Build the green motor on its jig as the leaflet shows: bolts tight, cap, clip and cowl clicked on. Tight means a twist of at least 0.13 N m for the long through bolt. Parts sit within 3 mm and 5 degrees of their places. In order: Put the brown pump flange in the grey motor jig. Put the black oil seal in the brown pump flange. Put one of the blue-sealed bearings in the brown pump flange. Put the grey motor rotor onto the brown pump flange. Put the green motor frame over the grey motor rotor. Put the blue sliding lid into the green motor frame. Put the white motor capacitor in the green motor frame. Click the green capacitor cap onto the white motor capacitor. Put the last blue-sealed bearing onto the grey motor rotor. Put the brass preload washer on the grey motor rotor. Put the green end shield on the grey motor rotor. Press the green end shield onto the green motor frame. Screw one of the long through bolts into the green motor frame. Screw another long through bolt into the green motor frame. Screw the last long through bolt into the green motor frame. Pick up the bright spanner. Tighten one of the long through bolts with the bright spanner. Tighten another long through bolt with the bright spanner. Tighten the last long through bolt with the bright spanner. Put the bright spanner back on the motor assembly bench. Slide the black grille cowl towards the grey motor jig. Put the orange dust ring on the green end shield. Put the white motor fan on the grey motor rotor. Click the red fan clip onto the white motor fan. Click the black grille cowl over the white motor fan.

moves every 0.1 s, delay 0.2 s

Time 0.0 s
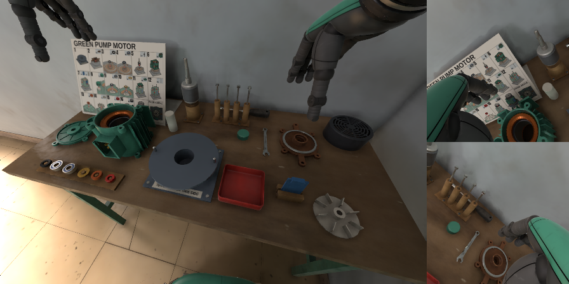C547 R535535313499600500510500600096t515488623i521606624m504606625r487607622l472604602e603532271 L431519333500600499491499400096t515512623i521394624m504394625r487393622l472396602e388536276

hold
Lm500502500
Li498500500m500519499r500511501l500502501
Li496500500m500544485r500542494l502524507
Li495500500m502554462r502563467l506554496
Lm502539457r503549448l507560468
Li498500500m502516470l505537455
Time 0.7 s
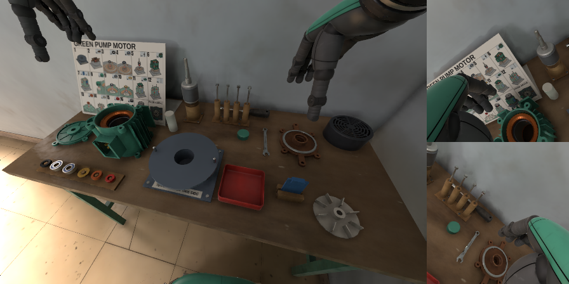C547 R535535313499600500510500600096t515488623i521606624m504606625r487607622l472604602e603532271 L431519333500600499491499400085t515512623i518395624m504429616r487425619l473412608e388536276

Ll501510466
Lm500501494l500500486
Lm500500496r500500498l500498495
Rm500498500 Lm500500497r500499496l500499497
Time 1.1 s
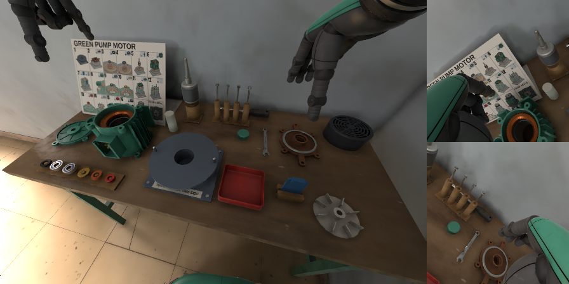C547 R535535313499600500510500600096t515488623i521606624m504606625r487607622l472604602e603532271 L431519333500600499491499400072t515512623i515395624m506456578r490460571l479462564e388536276

Ri498500500m500481499r500489501l500498501
Ri496500500m500456485r500458494l502476507 Lr500500498
Ri495500500m502446462r502437467l506446496 Lr500500499
Rm502461457r503451448l507440468
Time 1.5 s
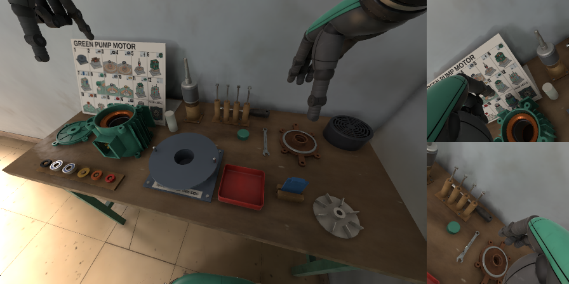C547 R535535313499600500510500600091t515488623i519605624m504582622r487588622l472597606e603532271 L431519333500600499491499400072t515512623i515394624m506456574r490460567l478461560e388536276

Ri498500500m502484470r502479458l505463455
Rl501490466
Rm500499494
Ri500499500m500500496r500501495l500501494
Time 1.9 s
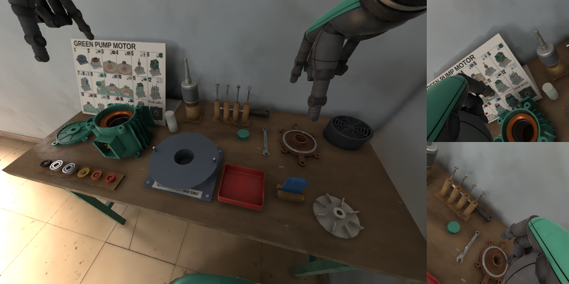C547 R535535313499600500510500600072t515488623i516605624m506544579r490540572l479537569e603532271 L431519333500600499491499400072t515512623i515394624m506456574r490460566l478461560e388536276

R505498504500498500500t500506501i500494501e505497495 L509504500500499499500t500494502i500505502e499499499
R513495511500495501500t500511501i500489501e513494487 L523512500501497498500t500489502i500511502e498497498
R522492518500492501500t500512501i500486498e519490480 L537519501501495497500t500489501i500511501e498494498
R528491522499490501500t500511499i500486492e520490477 L546524501501493496500t500490499i500512496e500491501
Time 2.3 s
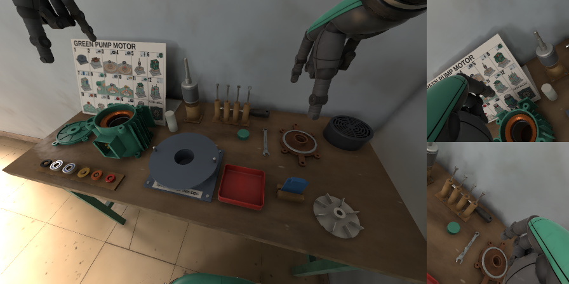C547 R536534314499600500508500600066t515492624i515601625m506544575r490540566l478539560e604531270 L433520333501600499492499400067t515509624i515398625m506456574r490460566l478461560e388536276

R532489525500489502500t500511493i500487484e516494480 L550526501501492495500t500492495i500510491e504491505
R532489527500489502500t500513485i501489486 L551527501501492495500t500490490i500512484e512498513
R532492528500488502500t500510484i501490491 L551527502501493495500t501488483i501511486e520506520
R532498528500488502500t501508489i501497497 L551527502501493495500t500490487i501510492e523508522
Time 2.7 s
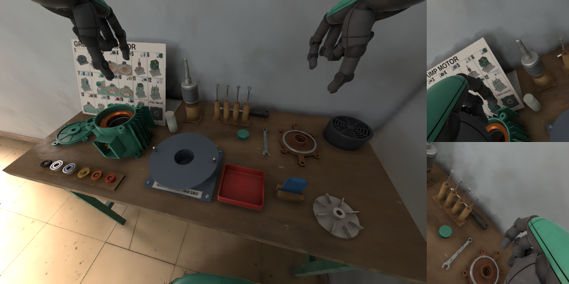C547 R547530324497600499494501600039t516508620i516580612m506544575r490540566l478539560e610528263 L451530334506600501502501400044t515495622i515415619m506456574r490460566l478461560e388533276

R532507527500489502500t500506496i500496500 L551528502501493495500t500489492i500503498e523502520
R530516525501490502500t500503498i500497500 L551527501502492495500t500494498i500504500e526502521
R526525521501491501500t500504499 L551526501502492495500t501496499e531506522
R521532518500492501500i500498500 L551527501501493495500e535510522
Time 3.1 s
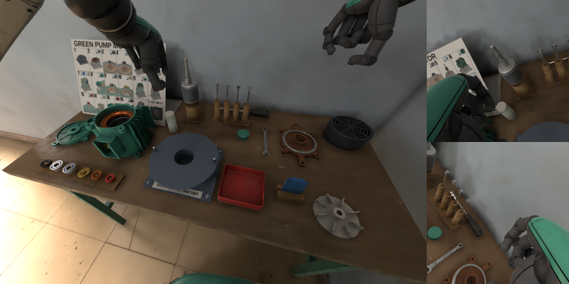C547 R560531335495600498478501598025t516519607i517573608m506544575r490540566l478539560e613530260 L472541335512599503512502401024t516480607i516426608m506456574r490460566l478461560e397535284

R518534516500493501500t501503500 L551526501501493495500t500498500i500502500
R517537515500494501500t500499500i500498499 L550527501501492495500t500501500i501503499l501500499
R516537514501494501500t500504499i501494498m500500497r500500498l501501498 L551527501502492495500t500495498i501508497m500500497r500500497l501500498
R516537514501494501500t500501500i500499500m500500499r500500499l501500500 L551527501502493495500t500499499i500501499m501500500r499500500l501500500
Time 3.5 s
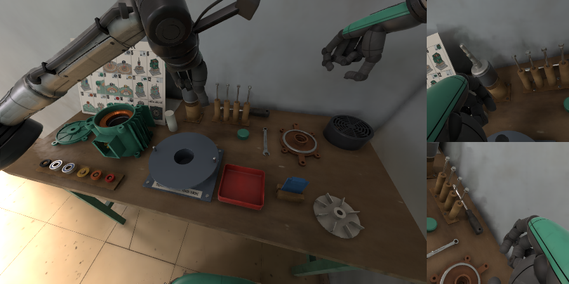C547 R569546343494600497467501594020t517522606i517570607m506544575r490540566l478539560e615537256 L495553336518598507524502403019t517478607i517430608m506456574r490460566l479461560e415538295

R517537514500494501500t500504499i500497499m500500498r500500498l500500499 L551527501501493495500i499497501m500500501r500500501l500500501
R516537514500494501500t500499501i499503501m500500502r500500501l500500501 L550527501501492495500t500502501l500500501e544509506
R516537514500494501500 L551527501501492495500e545508504
R516537514500495500500 L551527501502493495500e544501502
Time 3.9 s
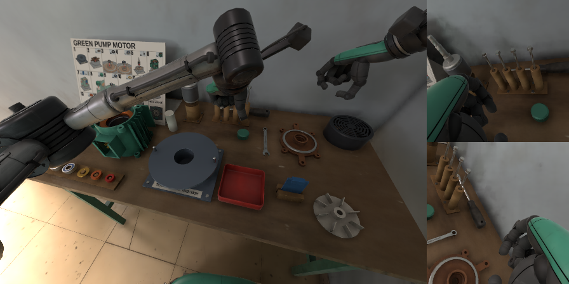C547 R576561348493600496459501591016t516525606i517567607m506544573r490540565l479539559e615542254 L516564337523597510535502406018t517476606i517430608m506456574r490460566l479461560e433543299

R516538514500495500500 L551528501502493495500e544499500
R515536514501494501500 L550526501502493495500e546501497
R514535512501495501500 L550526501501492495500e548504493
R512532511500496501500 L549526501501493495500e547496491
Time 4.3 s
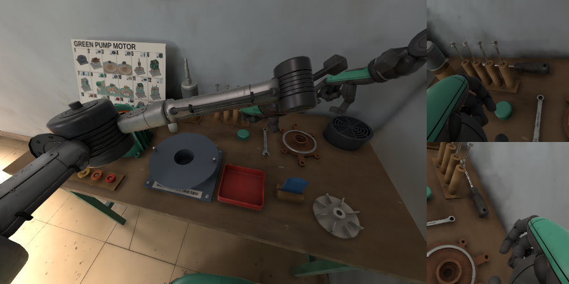C547 R583577354493600495452501587019t516523606i517570607m506544575r490540566l479539560e613547256 L537576338528595515544502410019t517477606i517429608m506456574r490460566l479461560e451544299

R509528508500497500500 L542526501501494496500e540489491
R505526504 L530528500501495497500e530495491
R502523501501499500500 L517528501e518507492
R500518501 L507525501e507510495
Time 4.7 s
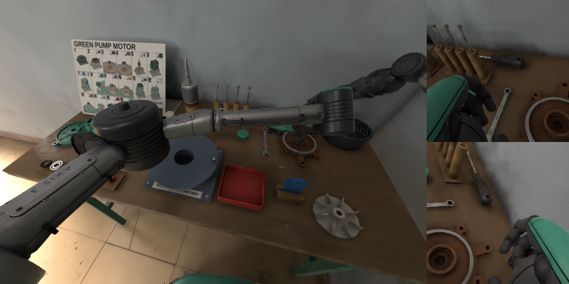C547 R586589357492600495448501585019t516523606i517570607m506544575r490540566l479539560e610551258 L554587338531593519552500415019t517477606i517429608m506456574r490460566l479461560e468542296

R499512500 L500518501500500499500e500508498
L499508500
hold
hold
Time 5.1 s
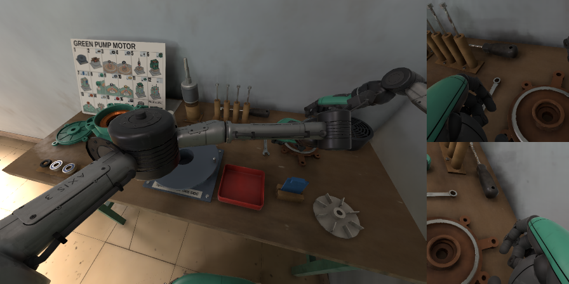C547 R586595358492600495447500585019t516523606i517570607m506544575r490540566l479539560e610553257 L556594339532593520553500415019t517477606i517429608m506456574r490460566l479461560e470546294

hold
R502509500 L499510500
R504519500 L499519500
R504524500 L499524500
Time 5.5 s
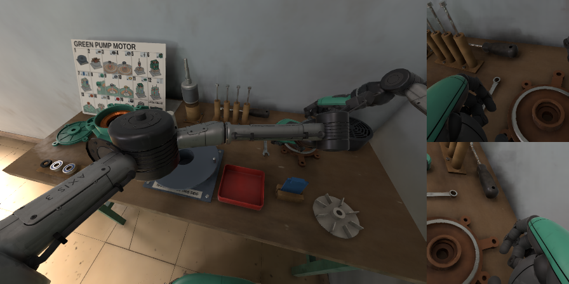C547 R586595358492600496447500585019t516523606i517570607m506544575r490540566l479539560e610553258 L556595339532593520553500415019t517477606i517429608m506456574r490460566l479461560e470546294

R503522500 L500522500
R502518500 L500519500
R500515500 L500515499
R500509500 L500508499
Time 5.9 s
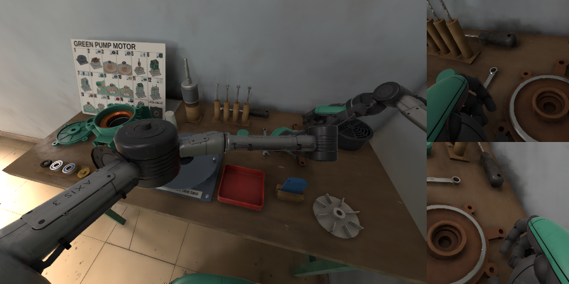C547 R588605358492600495447500585019t516523606i517570607m506544575r490540566l479539560e609556257 L555605339532593519553500415019t517477606i517429608m506456574r490460566l479461560e470551293

hold
hold
hold
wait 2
L500500500
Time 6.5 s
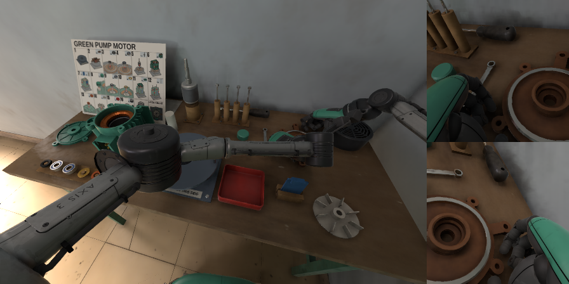C547 R588607358492600495447500585019t516523606i517570607m506544575r490540566l479539560e608557257 L555607338532593520553500415019t517477606i517429608m506456574r490460566l479461560e471552292

R500500500 L500501500
R500501500 L500502500
L500502500
R499501500 L500502500
R499501500 L500502500
R500501499 L499502499
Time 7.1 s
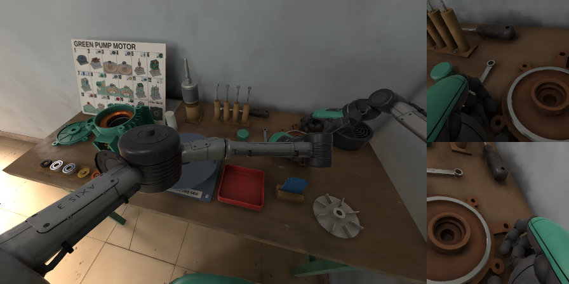C547 R588608358492600495447500585019t516523606i517570607m506544575r490540566l479539560e608557257 L555608339532593520553500415019t517477606i517429608m506456574r490460566l479461560e471552292

R500501499 L499502499
hold
L500501500
hold
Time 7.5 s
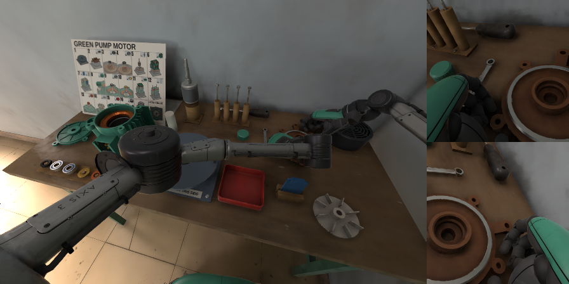C547 R588608358492600496447500585019t516523606i517570607m506544575r490540566l479539560e608557257 L555609338532593520553500415019t517477606i517429608m506456574r490460566l479461560e471553292

hold
R500500500
hold
R500501500
R500502500 L500502500
hold
R500501500 Lt499500501
hold
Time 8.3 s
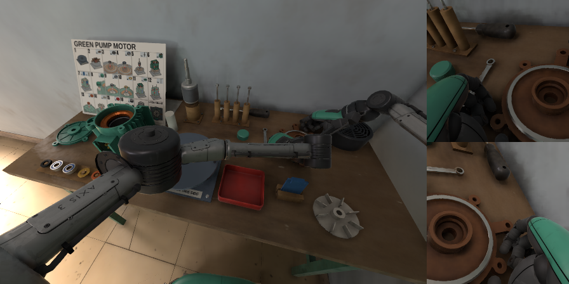C547 R588609358492600496447500585019t516523606i517570607m506544575r490540566l479539560e608558258 L555609339532593520553500415019t517477606i517429607m506456574r490460566l479461560e471553292

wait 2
Rt501505500i501495500 Lt500495500i501505500
L501501501
Ri501495500 L502501502i500505500
Ri500495500 L502501502i500505500
Rt500501500i500495500 Li500505500
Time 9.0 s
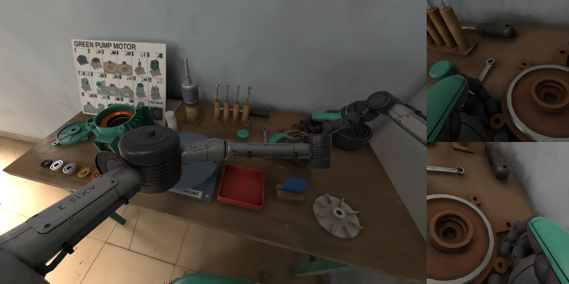C547 R588609358492600496447500585013t517527606i518566608m506544575r490540566l479539560e608558258 L556609339532593519553500415013t517473606i518434608m506456574r490460566l479461560e471553292

Rt500502500i500495500 L500502501t500498500i500505500
Rt500503500i500495500 Lt500497500i500502500
R500501500t500500499i500499500 Lt500496500i500499500
Rt501509496i502492495m500500498r500500499l500500499 L500501500t500497499i501504498
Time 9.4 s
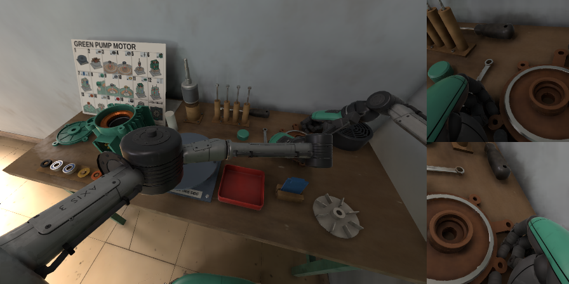C547 R588609358492600496447500585009t517529607i518561608m506544574r490540566l479539560e608558257 L556609339532593520553500415009t517471606i518438608m506456574r490460566l479461560e472553292

R500502500t502518491i503484489m500500497r500500497l500500497 Lt501489495i502513493m500500497r500500497l500500498
Rt503523487i505479485m500500497l501500497 Lt502481490i504520488
Rm500500497r500500497 L500501500t503478488i505522486m500500497r500500497l501500497
Rt502524487i503477485m500500497r500500497l501501498 Lt503477487i505523485m500500497r500500497
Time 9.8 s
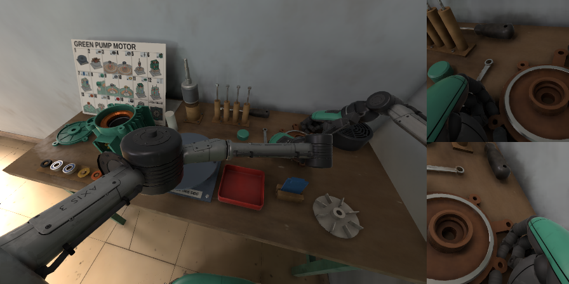C547 R588609358492600496447500585007t518530606i520560608m506544573r490540565l478539558e608558257 L556609339532593520553500415006t518469606i518438607m506456573r490460566l479461559e472553292

Ri505477484m500500497l501500498 Lm500500497r500500497l501499497
Rt504523486m500500497r500500497l500500498 Lm500500497r500500497
R500500501m500500497l500500498 L500500501m500500497r500500497l500500498
R500490501m500500497r500501497l500500498 L500490500m500500497l500500498
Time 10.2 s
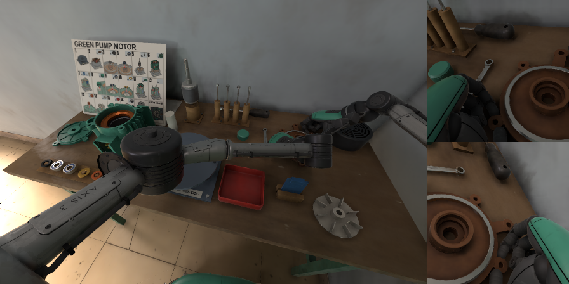C547 R588609358492600496447500585006t517531607i518561609m506544569r490540561l479540555e608558258 L556609339532593520553500415006t518468606i518439608m506456569r490460561l479461556e472553292

R500478501 L500478500m500500497r500499497l500500498
R500465501t504524485m500500497r500501498l500501498 L500466500
R499460499 L499461498i505523483m500499498l500499499
R499459498 L499460498m500499498r499499499l500499499
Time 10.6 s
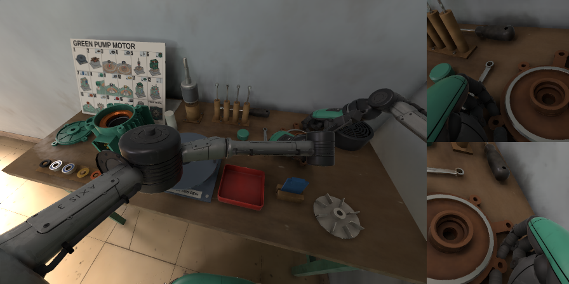C547 R588606357492600495447500585006t517531607i518561609m506544565r490541558l479540553e608556256 L556606338532593519553500415006t518468607i518439609m506456565r491460558l479460553e471551292

R500461498i506477482m500501499r499501499l500501499 L500462498e499482505
R500464499 L499465499e499481505
R500467499 L499468499t503477485r500499499l500499499e499479504
R499471499 L499472499e500478503
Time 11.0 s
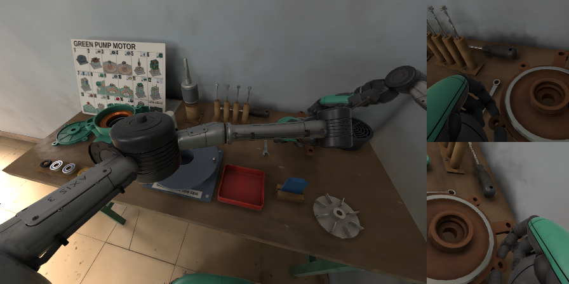C547 R588591357492600496447500585006t517531607i518561609m506544563r490542557l478541551e610552257 L556591339532593520553500415006t518468607i518439609m506455563r490458557l479459552e470546294

R499476499 L499477499e500482502
R499486499 L499486498e500491501
Le500497501
hold
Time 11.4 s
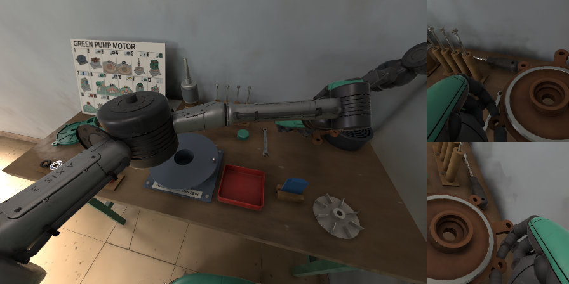C547 R588581357492600495447500585007t517531607i518561609m506545562r490542556l478541551e611548259 L556581339532593520553500415006t518468607i518439609m506455563r490458556l478458551e470538295

hold
hold
hold
hold
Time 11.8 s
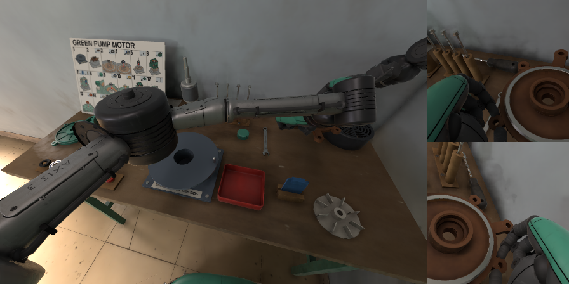C547 R588580357492600495447500585007t517531607i518561609m506545562r490542556l478541551e610548258 L556579339532593519553500415006t518468607i518439609m506455563r490458556l478458551e470537295

R499496498 L498497498
R499496497
hold
L499496498
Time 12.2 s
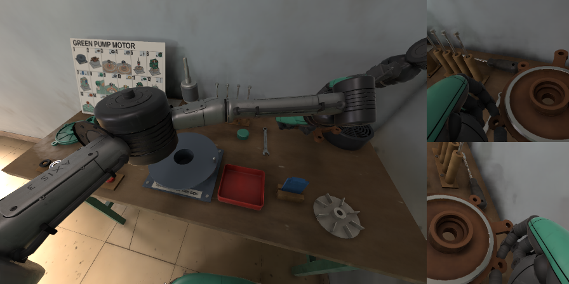C547 R588579357492600495447500585007t517531607i518561609m506545562r490542556l478541551e611548258 L556579338532593520553500415006t518468607i518439609m506455563r490458556l478458551e470537295

hold
L499497498
Le501506499
L499497498e502521496
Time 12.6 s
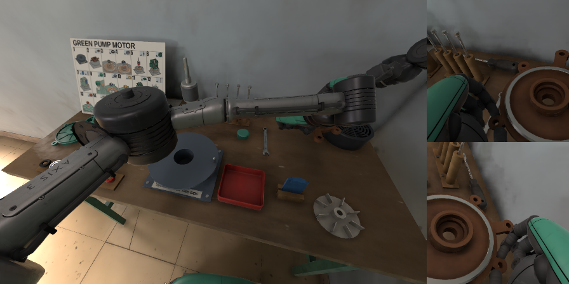C547 R588579357492600495447500585007t517531607i518561609m506545562r490542556l478541551e611548258 L556579338532593520553500415006t518468607i518439609m506455563r490458556l478458551e470537295

Le504533492
L499497499e507538489
Le509537486
Le510535483
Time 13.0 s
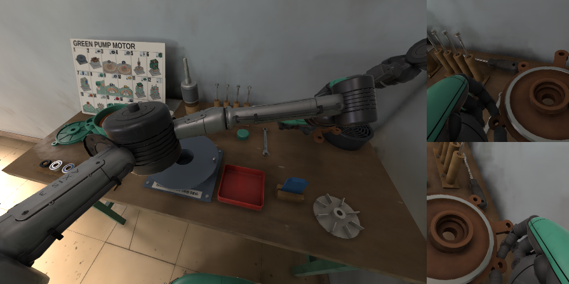C547 R588580357492600495447500585007t517531607i518561609m506545562r490542556l478541551e611548258 L556579338532593519553500415006t518468607i518439609m506455563r490458556l478458551e471548293

L500496499e512532480
Le514529478
Le516527475
L499497499e517524473
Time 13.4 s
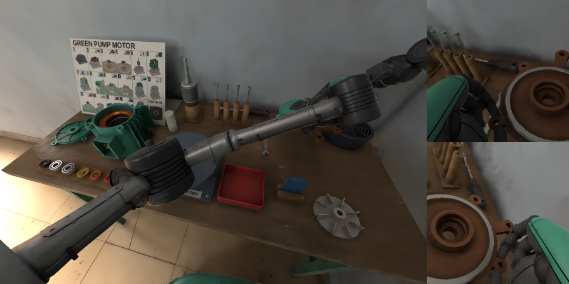C547 R588579357492600495447500585007t517531607i518561609m506545562r490542556l478541551e611548258 L556579338532593519552499415006t518468607i518439609m506455563r490458556l478458551e476561285

Le516519475
hold
hold
hold
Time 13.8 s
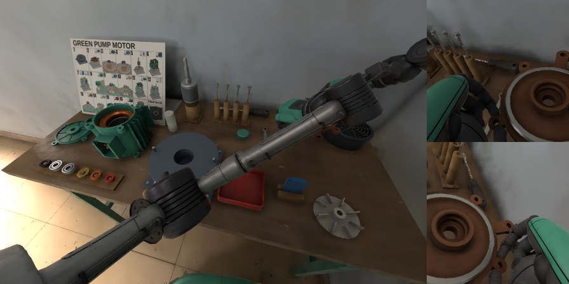C547 R588579357492600495447500585007t517531607i518561609m506545562r490542556l478541551e611548258 L556579338531593519552499415006t517468607i518439609m506455563r490458556l478458551e481568278

hold
hold
R499494499 L500494498
R499488499e496494500 L499488498501500499500e495486505
R499479498501501499500e493489500 L499481497e491473507
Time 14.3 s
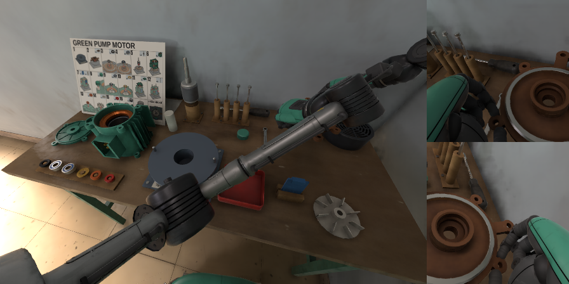C547 R588579357492600495447500585007t517531607i518561609m506545562r490542556l478541551e611548258 L556579338531593519552500415006t517468607i518439609m506455563r490458556l478458551e482569277

R499472498e490482500 L499473497e490462506
R499470497e489479501 L499471496e493459505
R499467498e489477502 L499467498e494457505
R499470499e490477502 L499470499500500500500e495460503
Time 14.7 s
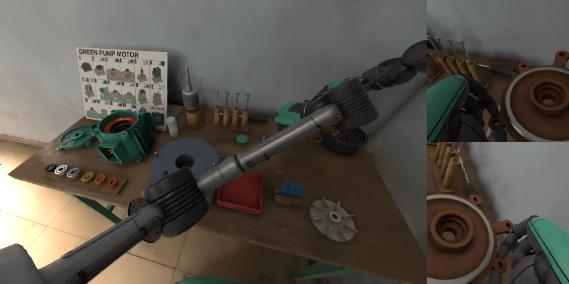C545 R588580360493600496448500585007t517531607i518561609m506545562r490542556l478541551e608550262 L557579341532592520552501415006t518468607i518439609m506455563r490458556l478458551e479564283

R499474499500500500500e491477501 L499474499e495464501
R499476499e491477501 L499477499e496466499
R499475499e491476500 L499475499e497465499
R499475499e491476501 L499475498e497464499
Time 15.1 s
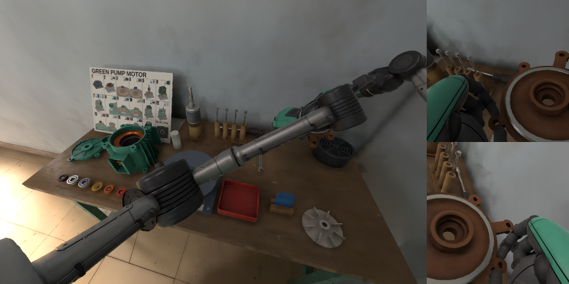C542 R589580365493600496448500585007t517531607i518561609m506545562r490542556l478541551e604552267 L557580346532592521552501415006t518468607i518439609m506455563r490458556l478458551e478560288

R499477499e492476500 L499476498e497466498
R499476499e492476500 L499476499e498465498
R499476499e491476500 L499476499e498465498
R499474499e491475501 L499474499e498463499
